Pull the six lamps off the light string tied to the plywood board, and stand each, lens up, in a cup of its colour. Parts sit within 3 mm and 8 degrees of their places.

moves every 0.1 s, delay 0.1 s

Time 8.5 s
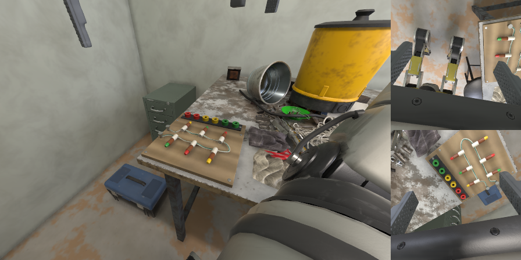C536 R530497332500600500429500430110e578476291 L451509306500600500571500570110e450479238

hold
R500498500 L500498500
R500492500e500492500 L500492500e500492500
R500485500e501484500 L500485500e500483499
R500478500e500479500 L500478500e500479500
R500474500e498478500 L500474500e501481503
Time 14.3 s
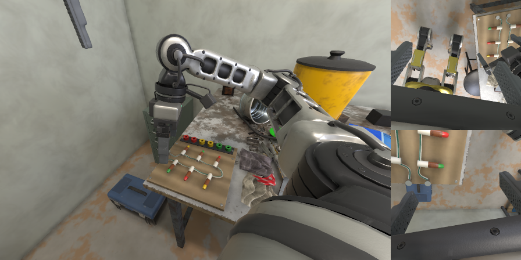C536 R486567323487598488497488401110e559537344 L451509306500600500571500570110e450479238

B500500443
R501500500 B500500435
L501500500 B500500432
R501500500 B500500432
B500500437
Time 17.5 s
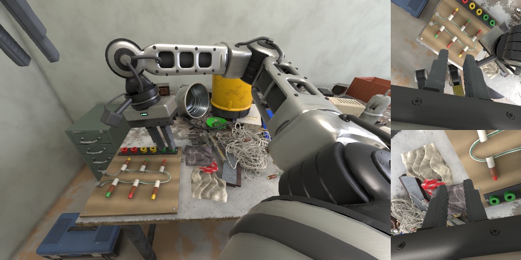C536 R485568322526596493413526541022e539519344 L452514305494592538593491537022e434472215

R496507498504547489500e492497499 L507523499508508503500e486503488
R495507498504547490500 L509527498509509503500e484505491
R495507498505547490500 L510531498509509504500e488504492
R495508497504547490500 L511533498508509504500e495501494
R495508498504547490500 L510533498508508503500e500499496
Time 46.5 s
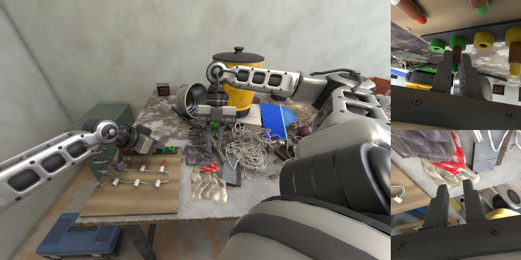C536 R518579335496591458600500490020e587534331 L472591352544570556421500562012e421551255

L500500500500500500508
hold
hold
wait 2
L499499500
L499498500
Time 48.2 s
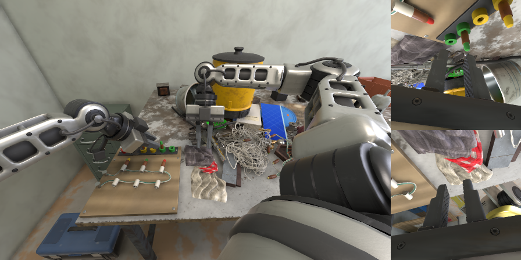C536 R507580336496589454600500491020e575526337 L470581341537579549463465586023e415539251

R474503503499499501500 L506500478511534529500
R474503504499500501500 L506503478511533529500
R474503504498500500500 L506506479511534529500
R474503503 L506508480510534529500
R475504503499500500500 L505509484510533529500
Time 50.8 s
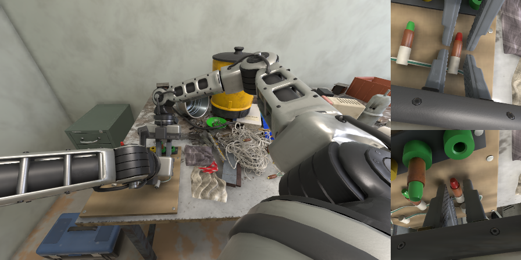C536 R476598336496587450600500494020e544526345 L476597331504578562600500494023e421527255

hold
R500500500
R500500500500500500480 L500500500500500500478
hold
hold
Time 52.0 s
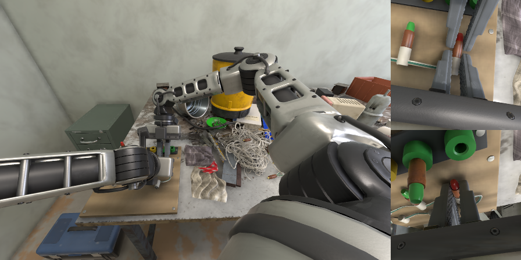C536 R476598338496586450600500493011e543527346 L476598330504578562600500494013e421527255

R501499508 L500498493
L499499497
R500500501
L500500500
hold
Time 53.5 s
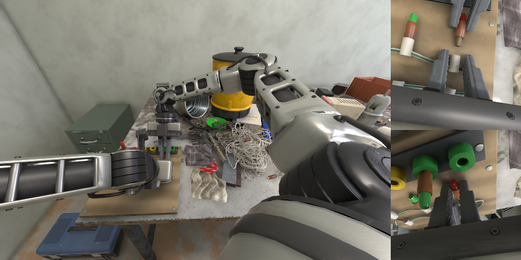C536 R476597340496587450600500493011e543527346 L476597328504578562600500494021e420527254

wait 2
R500500500501500500500 L500499500
R500498500505500500500 L500493498
R499496500509500500500 L498487495
R498493501513499500500 L488483492
R496491502517499499500 L476482490
R492487503522499499500e499483496 L462484490
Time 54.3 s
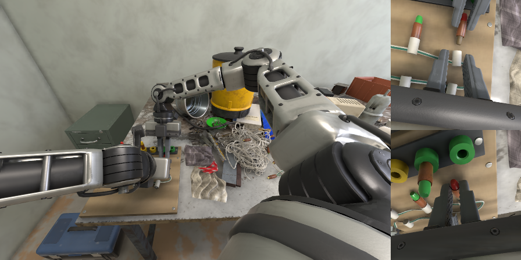C536 R476595340497594465600501494011e544521344 L472591326503578562600500494021e415522249

R487486504525499500500e493483496 L453488489500499500500
R482486505526499500500e486481495 L447490489
R479487507526499500500e476478492 L446491489
R478489508526499499500 L445492489
R478490508526499499500 L446493489
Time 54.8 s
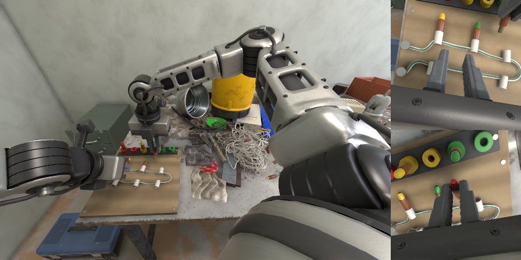C536 R467588343498599512600502497011e535510341 L445585320503578562600500495021e400517230

R477492508526498500500e467490491 L445494490499499500500
R477494508526498500500e465497491 L446494490
R476495509526499500500e461497487 L451495491
R476496509527499500500e460503487 L458496492
R478498509526499500500e462511489 L468498495
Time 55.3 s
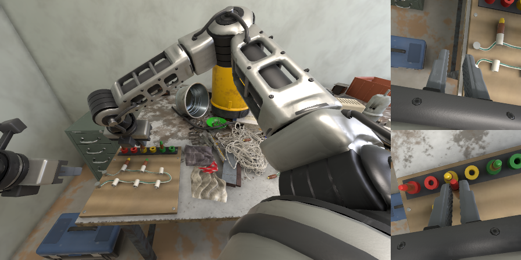C536 R454584348498581558600502501011e514508335 L416581314503579562600500496021e393518214

R480501509524499500500e464512487 L478499497500499500500
R484503508520499500500e470515489 L488500498
R489504505516499500500e479517494 L495501499
R494504503511499500500e486515497
R497504502507500500500 L500500500
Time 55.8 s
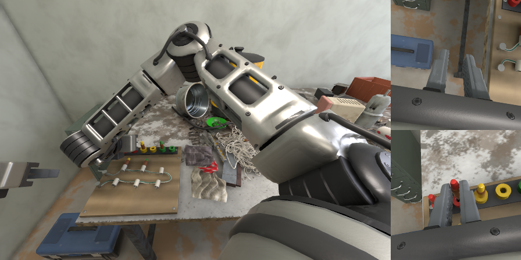C536 R445585352497554584600501503011e500516330 L408581313503579562600499497021e392520211

R499502501503500500500
hold
hold
R501501500
R502502498
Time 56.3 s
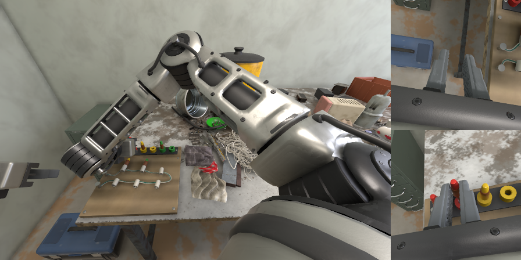C536 R445586352497550587600500503011e499517330 L408581313502579562600500497021e392520211

R502503498
R501504499
R500505500
R500505500
R500506500
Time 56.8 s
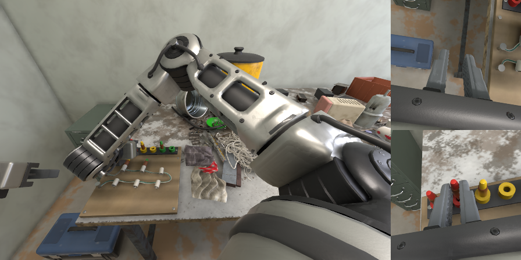C536 R445588352497550587600500503011e499518330 L408581313502579562600500497021e392520211

R500506500
R501507500
R501506500
R501504500
hold
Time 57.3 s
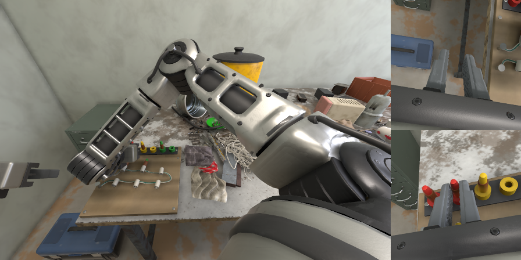C536 R445591352497550587600501503011e498520330 L408581313502579562600500497021e392520211

hold
R500500500500500500500
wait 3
R500500500500500500510
R500501500500500500508
hold
R500501500
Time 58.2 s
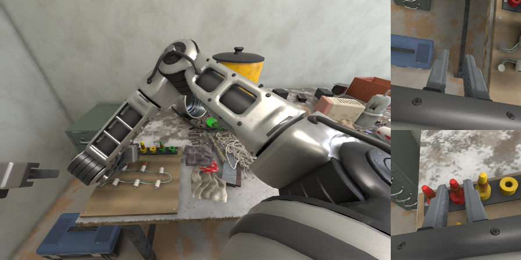C536 R445591351497550587600501503019e498520330 L408581313502579562600500497021e392520211

R500500500500500499500
hold
R500499500499500500500
R500498499494501500500
R501495497487501500500 L501499500
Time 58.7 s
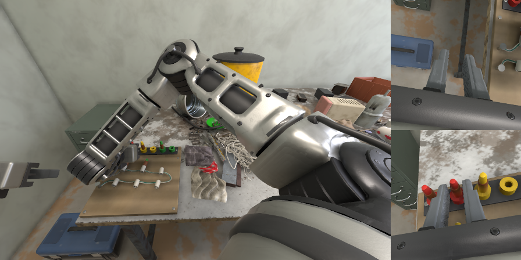C536 R445591351498553585600500503019e499519330 L408581313502579562600500497021e392520211

R501489494475502500500 L509498503500501500500
R500483490464502500503 L519498507
R499479488457502501500 L530500511500501500500
R499479486455502501500 L539503514
R498489486454502501500 L543505516500501500500
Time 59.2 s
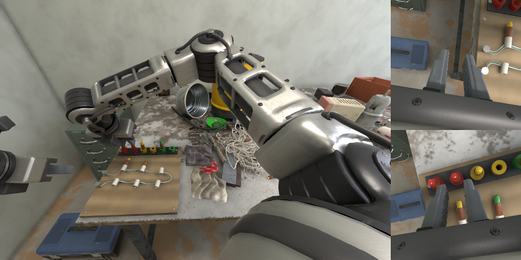C536 R445582346499594534600501498022e516516339 L420581317503579562600500495021e394518218

R496502488454502501500 L544507517
R496512493456502500500 L542509516500501500500
R499516497458502500500 L538510514e516500529
R500513498468502501500 L527510510
R500507499480501501500 L516509506
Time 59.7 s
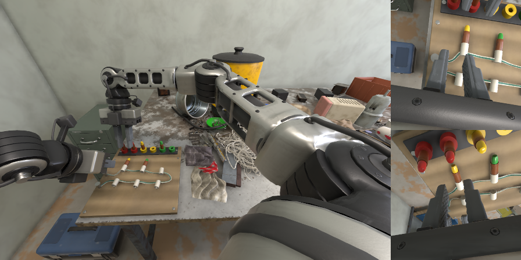C536 R444586342497591458600500493022e513533341 L441586325504579561600500494021e402518234

R499502499490500500500 L507506502
hold
hold
hold
R500506498501500500500 L501505505
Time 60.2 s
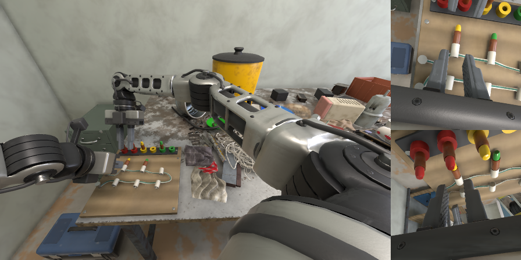C536 R444587342497586450600499494022e511536340 L443588326504579562600500494021e403519236

R500513495501499500500 L501511511500499500500
R501517494501498500500 L501515513500498500500
R500518493500497500500 L501516512500498500500
R500516494500498500500 L501514510
R500514496 L500512507500499501500
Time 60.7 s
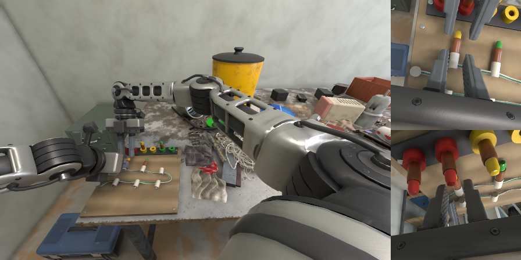C536 R444595339499587450600499497022e511539340 L444595332503579561600499496021e406525242

R500509498 L500508504
R500505498 L500505502
L500502501
hold
hold
R500500500500500500478 L500500500500500500480
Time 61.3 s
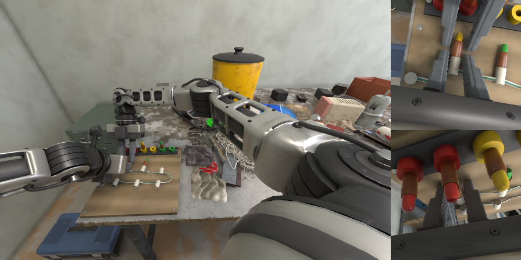C536 R444598338499587451600499497022e512540340 L444598333502579562600500497021e407526243

hold
hold
hold
L500500499
R500499501 L500500497
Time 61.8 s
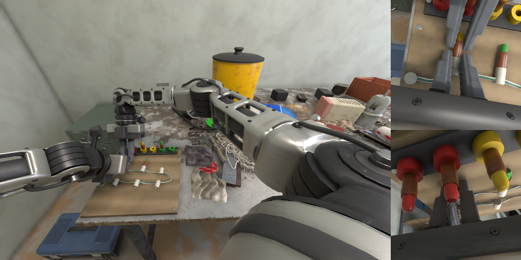C536 R444598338499587451600499497011e512540340 L444598333502579562600500497013e407527243

L500499494
R500499503 L500499490
R500500505 L500500487
R501500508 L500500486
R500499502 L499498490
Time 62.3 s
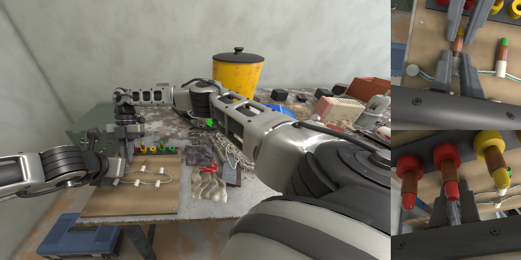C536 R444598339499587450600499497011e511540340 L444597329501579562600500497013e405526240

L500500494
hold
R500500500
hold
hold
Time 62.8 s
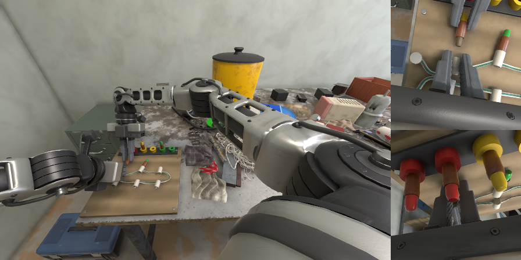C536 R444598339499587451600499497011e511540340 L443597327502579562600500497013e404525239

hold
hold
R500497500 L500500500500500499510
R501493501 L500500500500500499508
R504486502501500501500
R508481504503499501500 L500498500
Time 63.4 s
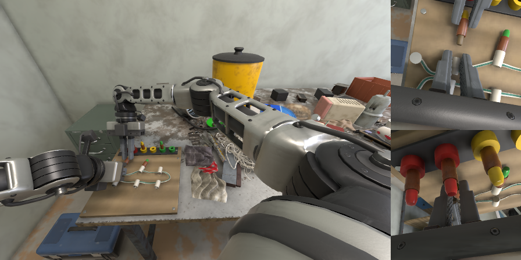C536 R445594339498587451600500497011e513538341 L444597327502579562600499497013e404525239

R513478507511498501500 L500492497500501501500
R517477509521497501500 L499486495
R521479511531496502500 L493480492500502500500
R523483513538496503500 L485478490500502500500
R524488515542495504500 L478480490500503500500
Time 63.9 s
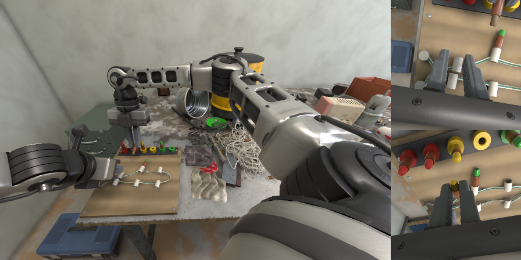C536 R455583345497600495600503503011e528524344 L440589324503579562600500494021e401520233

R525494516543494503500 L474485491500503500500
R520504515542495503500 L471489491500502500500
R512511513542495503500e495494498 L472491492500502500500
R505511509541495503500e478499497 L479495495500502500500
R501508504537495504500e469504496 L487498497
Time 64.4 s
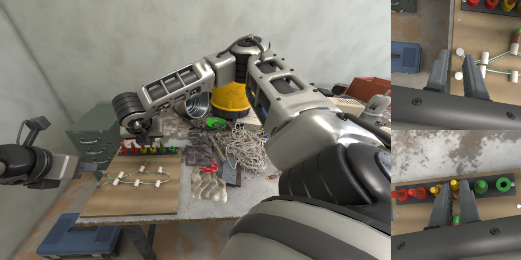C536 R464585352488573568599501516011e531518343 L426583319506579562599500490021e396518222

R499504501527496504500 L493499499500501500500
R498500500517497502500
R499499500509499501500
hold
hold
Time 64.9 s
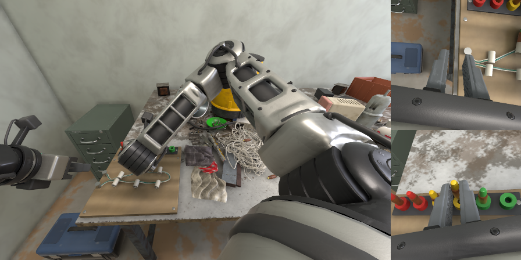C536 R463586352482549585598500520011e522520342 L425583319507579561599500489021e395518221

R500501500
R500503499
R500504498
R500505499
R500506500
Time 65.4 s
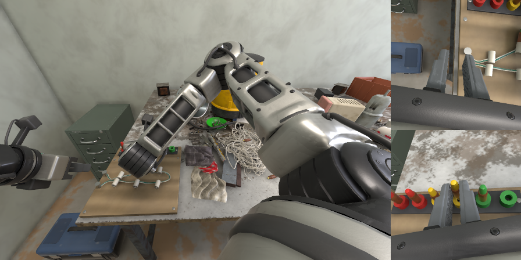C536 R463587352482549585598500520011e521521342 L425583319507579561599500489021e395518221

R500506500
R500506500
R500506500
R500505500
R500504500
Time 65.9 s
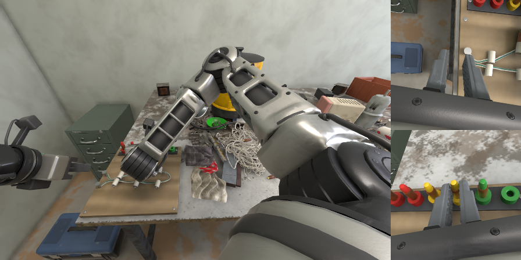C536 R463591352482549585598500520011e520524342 L425583319507579561599500489021e395518221

R500503500
hold
L500501500
hold
R500500500500500500500
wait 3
R500500500500500500510
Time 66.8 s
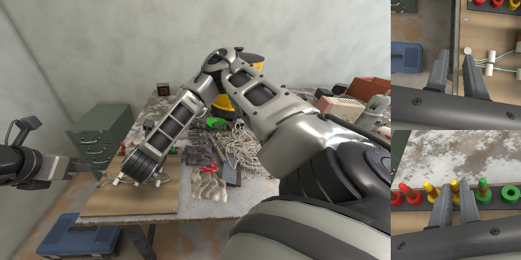C536 R463591352482549586598500520011e520524342 L425583319507579561599500489021e395518221

R500501500499500500508
R500502500
hold
hold
hold
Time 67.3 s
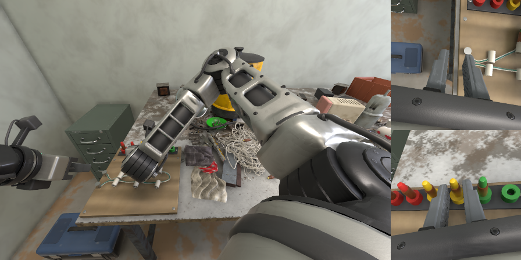C536 R463591352482549585598500520019e520524342 L425583319507579561599500489021e395518221

R500500500499500499500
R500500500493501499500
R500500500485503500500 L501500500
R501497499473506500500 L505499501500501500500
R502493496462508499500 L512498502500502500500
R501488492456509499500 L525498504500503500500
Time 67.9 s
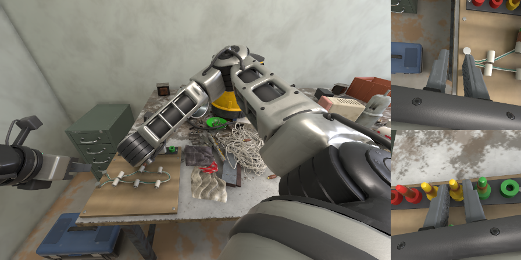C536 R464590352488573567599504513019e532521344 L426582319507579561599500488021e396518222

R500485488454510500503 L536499507
R497487484453510500500 L542501508499502500500
R495491482453509500500 L544503508499503500500
R494498482455509500500 L543507508500503499500
R494505485458508500500 L539510507500502499500
